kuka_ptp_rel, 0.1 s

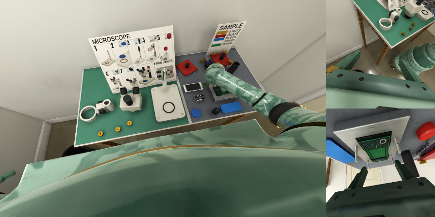R joints 24 43 -41 94 52 -132 -17, 416 -461 71, 6 -73 -69, 100 8 0, 78. L joints -54 50 51 79 150 -91 107, 202 591 148, 53 -52 -67, -71 -71 -1, 110. Torso joints 388. Base. Camera 107 -11 619, 39 -8 -92, -19 -98 0

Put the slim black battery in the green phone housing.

R: PTP_REL {A1 -0.34, A2 2.78, A3 -3.00, A4 4.39, A5 -2.83, A6 4.52, A7 -4.20}
L: PTP_REL {A1 0.01, A2 0.01, A3 -0.02, A4 0.04, A5 -0.04, A6 0.05, A7 0.03}
